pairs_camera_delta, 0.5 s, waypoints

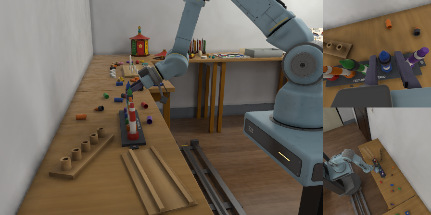R -112 -58 987, -85 52 3, -16 -31 94, 31. Base. Camera 361, 0 -95 -30

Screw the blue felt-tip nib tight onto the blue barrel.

position x=+4 y=-3 z=+4 rotation rx=+7.7 ry=-21.6 rz=-24.5 | base forward=+0 left=+0 turn_left=+0.0
